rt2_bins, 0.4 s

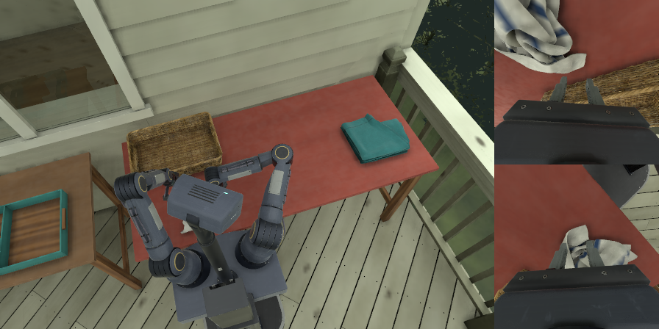R 363 -51 931, 0 0 -100, -72 69 0, 37. L 509 125 925, 29 -18 -94, 50 87 -1, 37. Base. Camera -389 -88 2403, 52 -8 -85, -26 -96 -7

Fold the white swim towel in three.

0 129 133 84 128 127 168 169 137 122 86 123 118 106 170 128 128 128
